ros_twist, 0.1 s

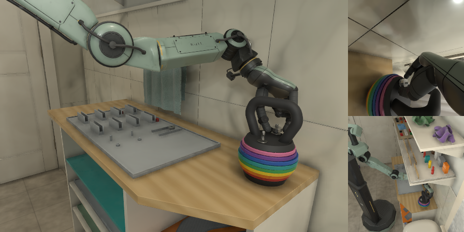R 312 -712 135, -47 -3 -88, 5 -100 0, 16, tips 20 32 149, 20 81 150, 8 52 90, -13 48 80. Base. Camera -331 -515 345, 95 13 -29, 14 -99 1

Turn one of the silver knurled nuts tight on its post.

twist: {linear: {x: 0.055, y: 0.039, z: 0.004}, angular: {x: 0.00, y: 0.00, z: 0.00}}
gripper: {position: 0.015}
thumb: {thumb_x: 0.000, thumb_y: 0.000, thumb_z: 0.000}
index: {index_x: 0.000, index_y: 0.000, index_z: 0.000}
middle: {middle_x: 0.000, middle_y: 0.000, middle_z: 0.000}
ring: {ring_x: 0.000, ring_y: 0.000, ring_z: 0.000}
cmd_vel: {linear: {x: 0.000, y: 0.000}, angular: {z: 0.00}}
